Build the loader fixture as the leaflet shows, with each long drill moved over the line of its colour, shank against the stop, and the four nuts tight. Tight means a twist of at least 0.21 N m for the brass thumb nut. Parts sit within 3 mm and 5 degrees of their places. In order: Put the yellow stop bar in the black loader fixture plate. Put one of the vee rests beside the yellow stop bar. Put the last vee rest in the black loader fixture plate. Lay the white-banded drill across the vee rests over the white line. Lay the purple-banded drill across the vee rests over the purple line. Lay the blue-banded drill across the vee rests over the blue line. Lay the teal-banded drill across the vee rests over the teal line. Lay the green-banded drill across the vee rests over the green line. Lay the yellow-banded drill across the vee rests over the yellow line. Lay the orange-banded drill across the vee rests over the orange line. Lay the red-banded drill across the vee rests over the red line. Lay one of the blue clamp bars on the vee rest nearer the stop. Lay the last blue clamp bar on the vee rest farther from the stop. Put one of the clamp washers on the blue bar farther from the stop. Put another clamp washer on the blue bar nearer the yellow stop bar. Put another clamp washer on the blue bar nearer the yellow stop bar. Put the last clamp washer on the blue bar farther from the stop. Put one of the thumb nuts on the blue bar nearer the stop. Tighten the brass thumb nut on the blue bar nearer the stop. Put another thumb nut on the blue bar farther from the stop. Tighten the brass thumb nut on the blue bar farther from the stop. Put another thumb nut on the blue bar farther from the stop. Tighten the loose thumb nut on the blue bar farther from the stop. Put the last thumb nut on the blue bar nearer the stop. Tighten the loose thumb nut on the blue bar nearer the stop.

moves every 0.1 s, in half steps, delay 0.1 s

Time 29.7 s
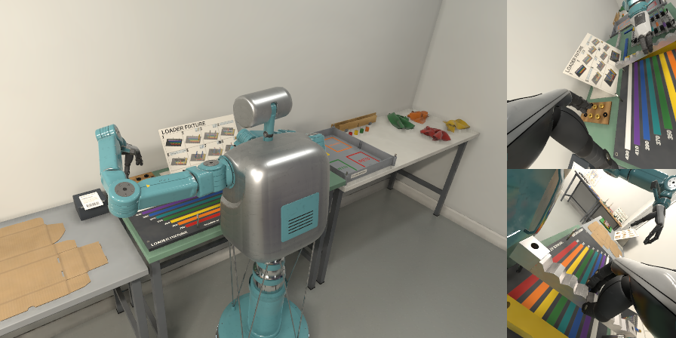C530 R475713595493600505415497447016t510531624i524560626m507564625e548685655 L387682560500600500482500402096t515512623i521394624m504394625e408656475

R505476503508482509500
R505480503507490508500t508523492i498485495
R503484500504500505500
R502488499500508503500
hold
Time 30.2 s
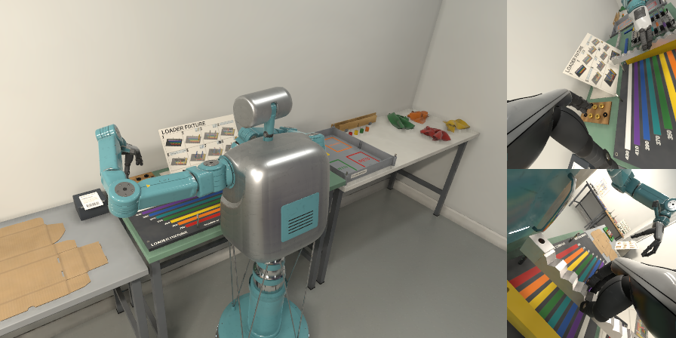C530 R475709597485598510421494439016t513531624i524561626m507563625e550682656 L387682560500600500482500402096t515512623i521394624m504394625e408656475

R504496499500504500500
R504496499t505524491m498490495
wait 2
R503496500
R503496503 B499501500
R504496507 B497502500
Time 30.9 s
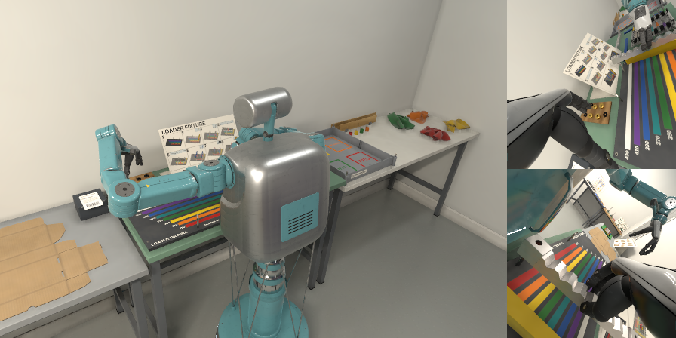C530 R475709596485598510420494441016t512531624i524561626m506563625e549682656 L387682560500600500482500402096t515512623i521394624m504394625e408656475

R504496510 B496503500
R505496512 B495505500
R504498517 B494506500
R504498520 B494507500
R504496523t503524491i497486494m500490496 B493508500
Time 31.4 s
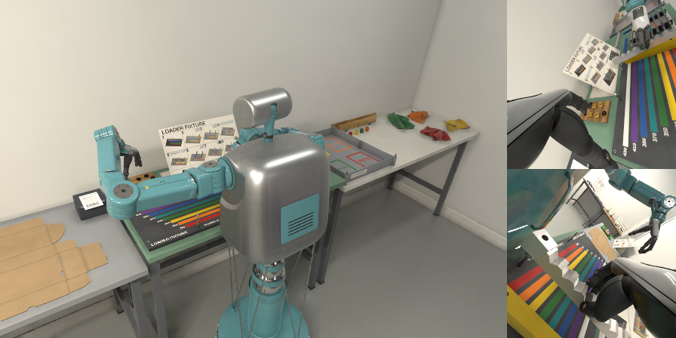C530 R475709596485598510420494441016t514530624i525561626m506562625e552682654 L387682557500600500482500402096t515512623i521394624m504394625e407656472

R505496524 B492509500
R505496524 B491509500
R506496529 B490510500
R508496530 B489511500
R506498532 B489511500
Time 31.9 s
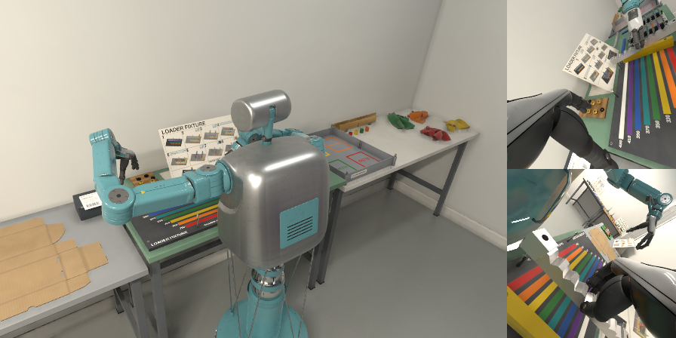C530 R475709596485598510420494441016t513531624i524561625m506563625e556681649 L385682550500600500482500402096t515512623i521394624m504394625e406656466

R506498532 B489511500
R508496533 B489512500
R508496533 B489512500
R506496532 B489512500
R506498532t503524491i497486495e522490504 B489511500
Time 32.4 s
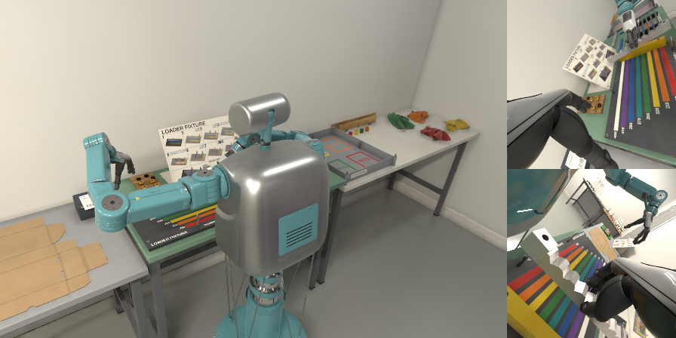C530 R475709596485598510420494441016t513530624i524561625m506563625e561680641 L384682542500600500482500402096t515512623i521394624m504394625e404656457

R506496532e521490503 B489511500
R506496532e520492501 B489511500
R506496529e520494501 B490511500
R507498526 B491510500
R504498526 B491509500
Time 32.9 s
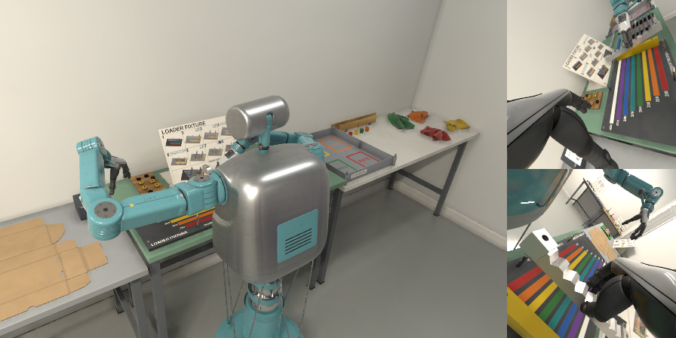C530 R475709596485598510420494441016t512531624i524561626m506563625e565679633 L382682533500600500482500402096t515512623i521394624m504394625e402656449

R506496522 B492508500
R506496519t502523492 B493507500
R503496516 B494506500
R502498514 B495505500
R502496511 B496504500
